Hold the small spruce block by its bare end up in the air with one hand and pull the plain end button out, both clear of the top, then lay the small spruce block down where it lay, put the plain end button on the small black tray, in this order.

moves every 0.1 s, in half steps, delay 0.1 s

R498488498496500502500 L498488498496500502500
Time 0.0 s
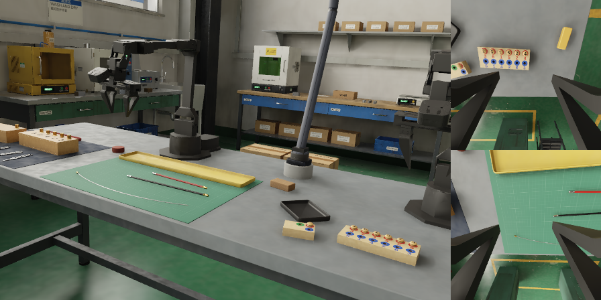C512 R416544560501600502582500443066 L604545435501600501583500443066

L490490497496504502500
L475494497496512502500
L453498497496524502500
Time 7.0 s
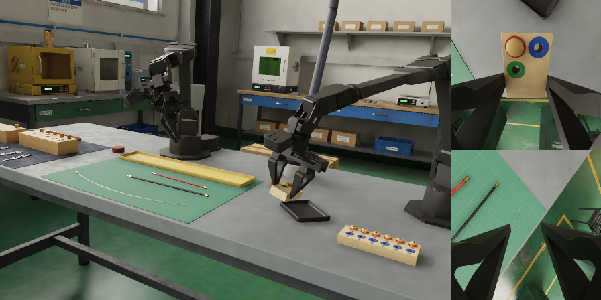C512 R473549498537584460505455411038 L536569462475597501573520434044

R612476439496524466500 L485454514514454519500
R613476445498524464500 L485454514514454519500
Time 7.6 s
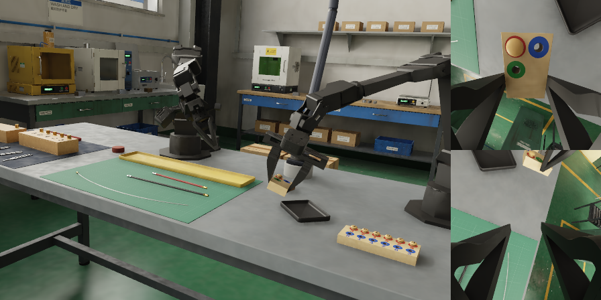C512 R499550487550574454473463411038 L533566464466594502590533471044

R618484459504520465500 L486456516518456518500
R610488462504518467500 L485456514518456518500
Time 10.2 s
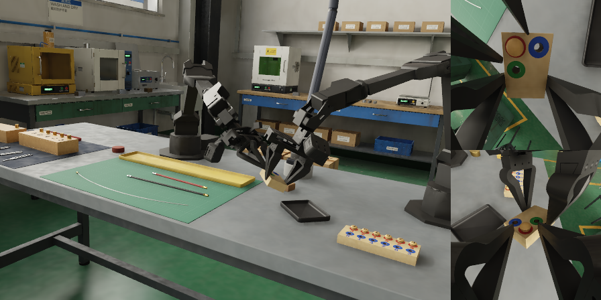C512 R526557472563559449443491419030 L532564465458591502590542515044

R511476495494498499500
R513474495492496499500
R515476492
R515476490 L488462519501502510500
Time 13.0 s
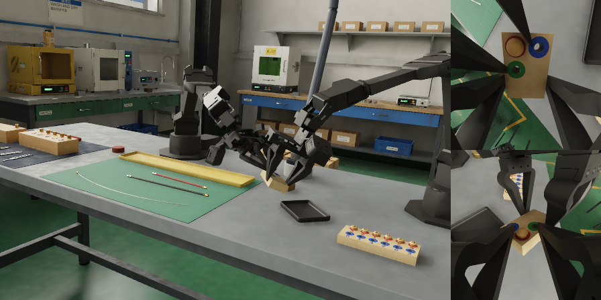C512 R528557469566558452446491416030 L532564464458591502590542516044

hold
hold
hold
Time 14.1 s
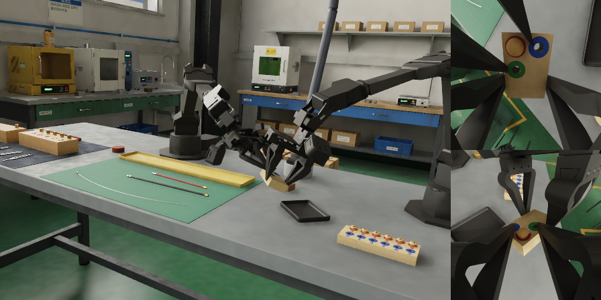C512 R528557470565558451445491417030 L532564464458591502590542516044

hold
R506442503490500497471
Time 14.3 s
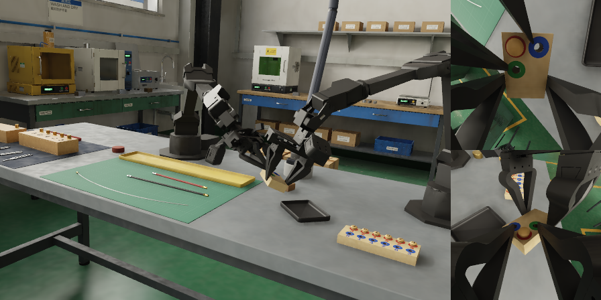C512 R528557470565558451445491417030 L532564464458591502590542516044

hold
hold
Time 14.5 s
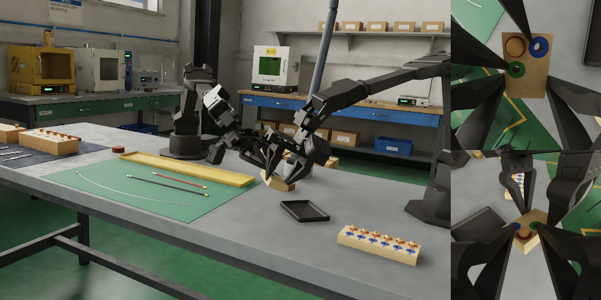C512 R528557470565558451445492417020 L532564464458591502590541516044

hold
R504442502
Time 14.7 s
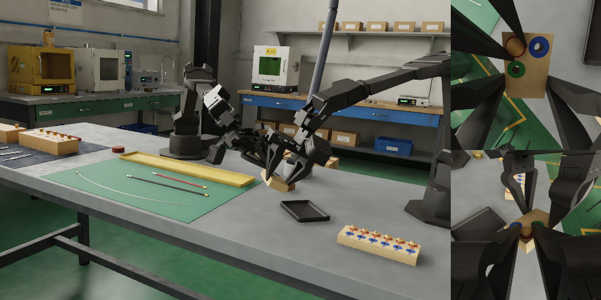C512 R528557470565558451445491417013 L532564464458591502590541516044

hold
L496480496499498506500
R506436499489502495500 L497494494502490504500
R508432499487506495500 L499510494508480501500
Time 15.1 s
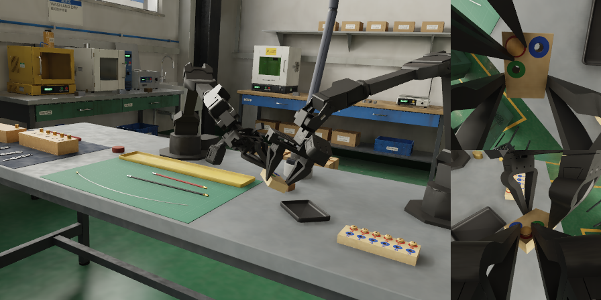C512 R528557470565558451445491417013 L532564464457590501589542517044

R510428499487510495500 L502508498514468502500
R512424501486512498500 L504500502519460504500
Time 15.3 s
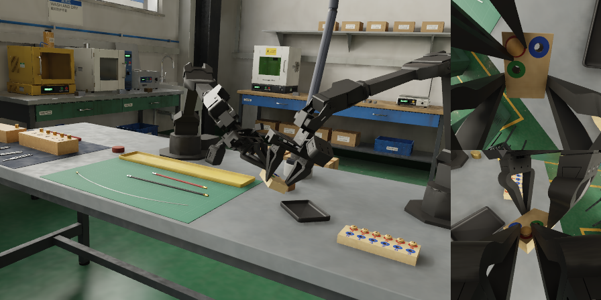C512 R527558470564558449443492419013 L532565463457590501588541525044

R516416502484512498500 L507496505521456504500
R519412504481510496500 L509492507521454504500
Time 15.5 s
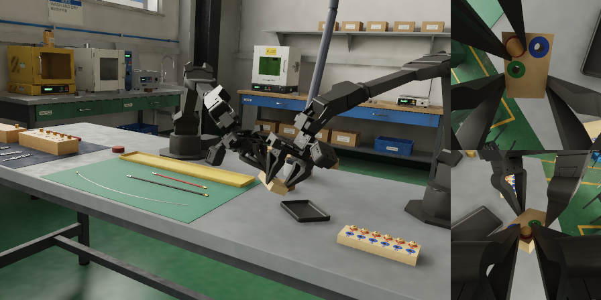C512 R527559469561558447440491421013 L532567464457590502584539539044

R521408506481510496500 L509490509521454504500
R523408506481510496500 L509490509521456504500
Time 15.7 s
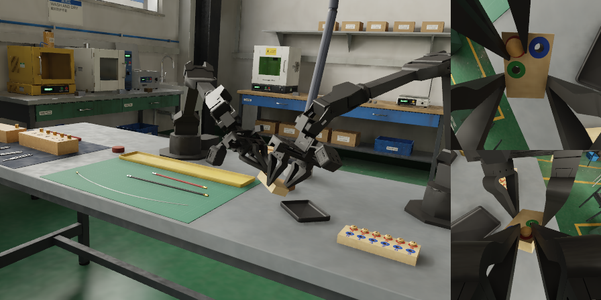C512 R526558469559558444437489423013 L533567465457590502577536552044

R523410508481510496500 L509490511520456502500
R525410507479510496500 L507490511520456502500
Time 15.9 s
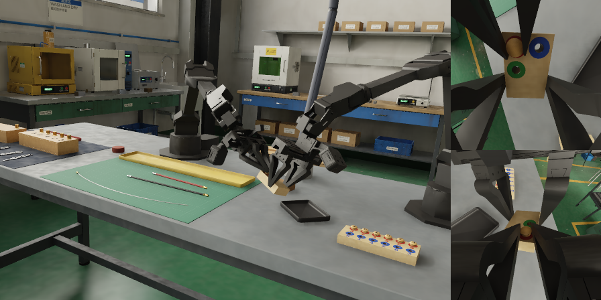C512 R526558469556558441434488425013 L534567466457590502570532563044

R525408507481508496500 L507490509518460502500
R525408507481508494500 L505490508514468502500
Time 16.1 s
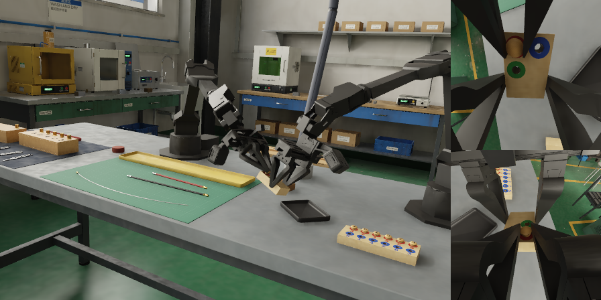C512 R526559469554558439432487428013 L534568467457590502562528573044

L502488504508478503500
L502488500
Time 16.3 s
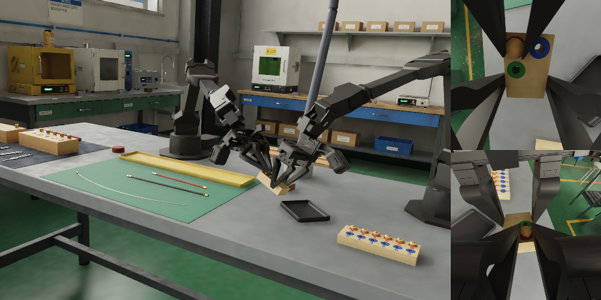C512 R526559469552557437430486430013 L534568468457590502557525579044

hold
hold
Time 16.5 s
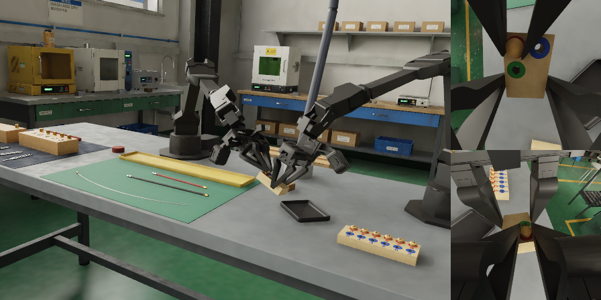C512 R526558469552557436430486430013 L534568468457590502555525580044

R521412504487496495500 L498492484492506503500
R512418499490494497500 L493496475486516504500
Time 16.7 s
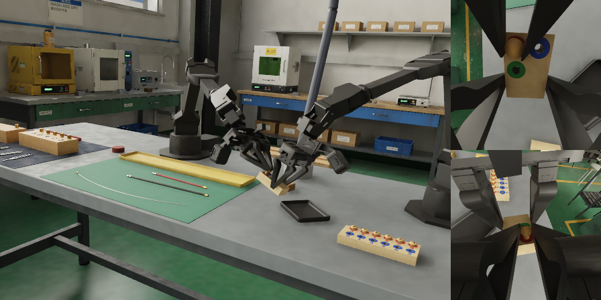C512 R527557469552557436430486430013 L534568468457590502556525579044

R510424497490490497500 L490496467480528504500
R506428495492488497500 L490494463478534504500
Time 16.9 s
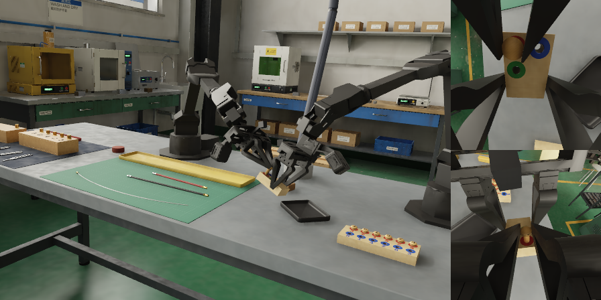C512 R528555470554557438432486428014 L534570467457590501562528573044

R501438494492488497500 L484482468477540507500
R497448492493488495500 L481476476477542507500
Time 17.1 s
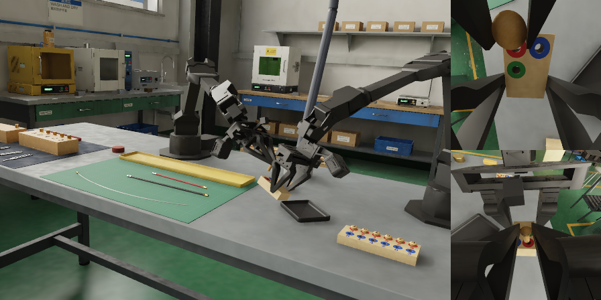C512 R529552470557556440435486425015 L534570465458591501570532564044

R495458490495488494500 L480476480477542507500
R495466490498488496500 L478476480477542507500
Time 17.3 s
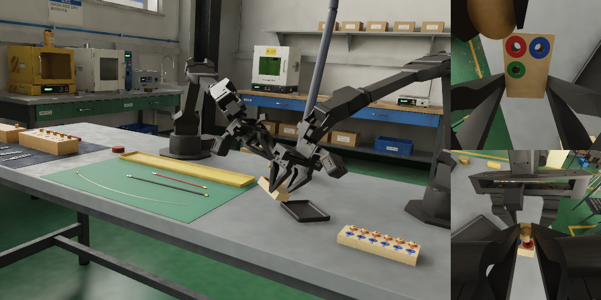C512 R529551470559556442438486423013 L534570464457591501577536552044

R497466490498488496500 L478474480475542507500
R497466492498488496500 L478472480475542509500
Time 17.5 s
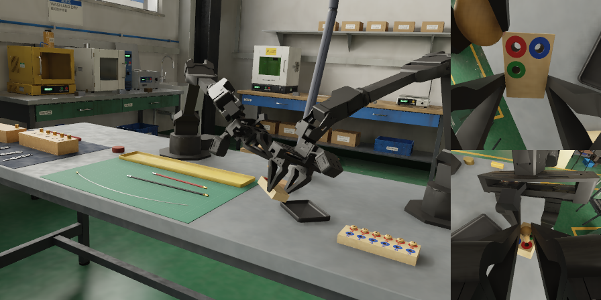C512 R529551470561557445440488421013 L533570463457590500583539540044

R497464492498490496500 L478472482477538509500
R495466492498492496500 L480474482481532508500
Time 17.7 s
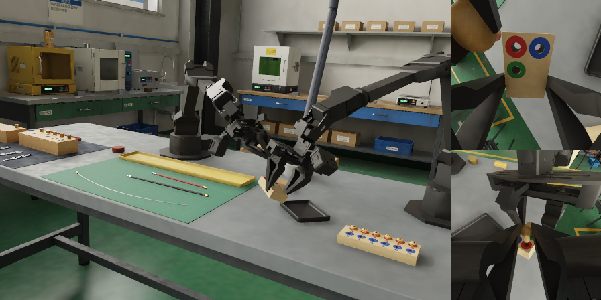C512 R529551470563557448443489419013 L532569462457590500587542527044

L482474484
hold
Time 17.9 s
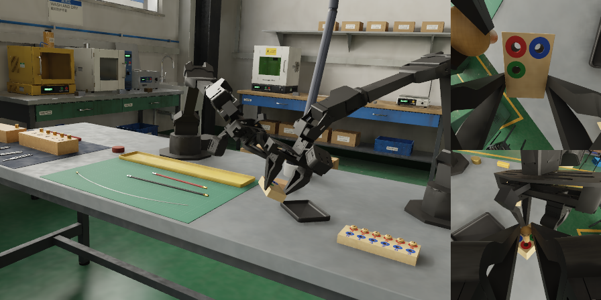C512 R529551470565557450444490417013 L531569462456590500588543518044

L487476489497502506500
hold
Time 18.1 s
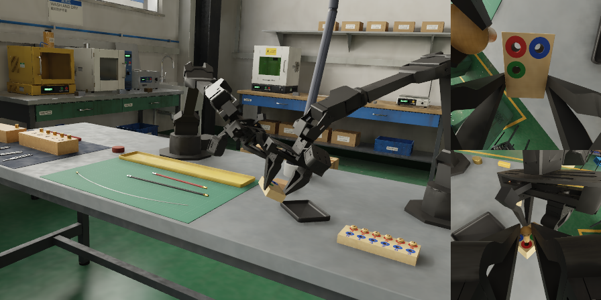C512 R529551470565558450445490417013 L531569462456590500589543517044

R493464493492500497500 L491478487
R484448500 L505486475494502505500
R471432509490502497500 L520496462492506501500
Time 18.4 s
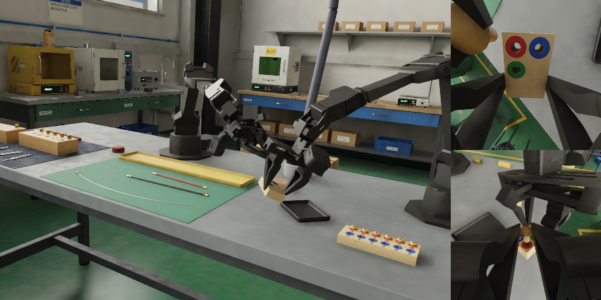C512 R529551470565557450445490417013 L531569462456590500589543517044

R455420527490500499500 L531512456488518497500
R446408544488496503500 L536522462485528492500
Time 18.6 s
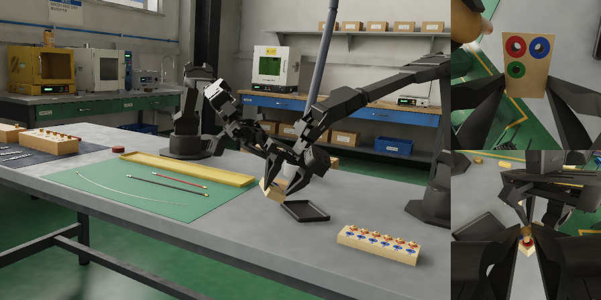C512 R527551471565558451445491417013 L533570459457590499589543513044

R454412555487490507500 L525516471483536494500
R471428564487484513500 L514506480481542494500
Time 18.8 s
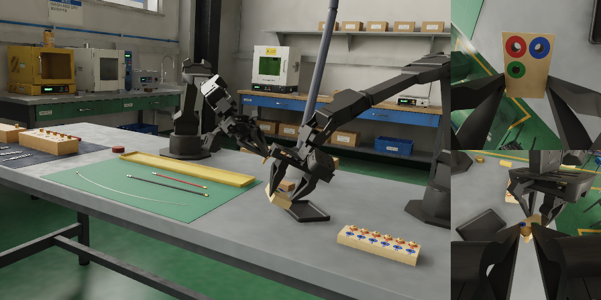C512 R523547474565558451447489416013 L536573456459591499591541504044

R495446563488478517500 L508500485481544494500
R514456559488476519500 L507496487481544494500
